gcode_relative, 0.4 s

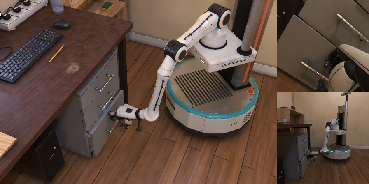R 715 44 176, 29 -31 -91, 64 -64 42, 25, tips 24 35 154, 23 100 156, 9 62 105, -14 57 94, -31 55 84. Camera 1042 1329 1722, -25 -68 -69, -94 35 -1

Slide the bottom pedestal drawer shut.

G91 G1 X13.4 Y-13.8 Z0.6 A0.0 B0.0 C0.0 S24.7
M100 (index) 0.6 -1.8 -0.2
